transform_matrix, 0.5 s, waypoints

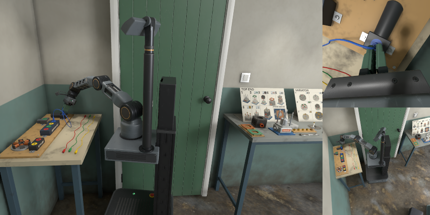R 639 -262 78, 34 35 -87, 71 -70 -1, 5. Base. Camera -180 1186 631, 4 -95 -32, -100 -6 5
matrix: 0.613 0.714 0.339 0.639 0.621 -0.700 0.353 -0.262 0.489 -0.006 -0.872 0.078; gripper: 0.005
base: 0.000 0.000 0.000

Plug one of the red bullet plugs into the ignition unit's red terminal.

matrix: 0.607 0.714 0.349 0.639 0.619 -0.700 0.356 -0.262 0.499 0.000 -0.867 0.082; gripper: 0.019
base: 0.000 0.000 0.001
